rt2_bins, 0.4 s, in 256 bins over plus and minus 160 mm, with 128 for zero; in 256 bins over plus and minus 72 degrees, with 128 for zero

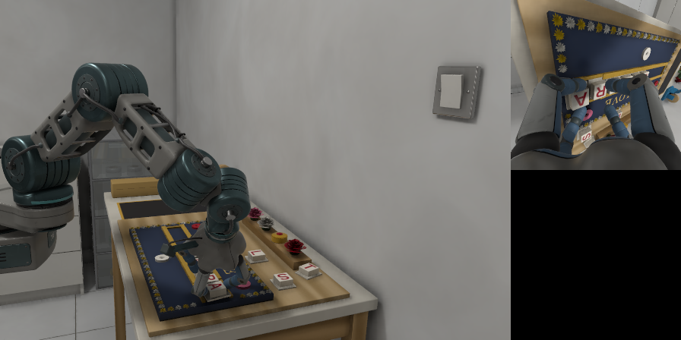R 491 -275 70, 5 57 -82, 63 62 47, 52, tips 0 -36 158, 35 0 157, 0 35 157, -38 0 158. Camera 271 -1071 484, 35 91 -22, 93 -36 3

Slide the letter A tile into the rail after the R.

0 128 128 125 127 133 128 174 128 128 128 128 128 128 128 128 128 128 128 128
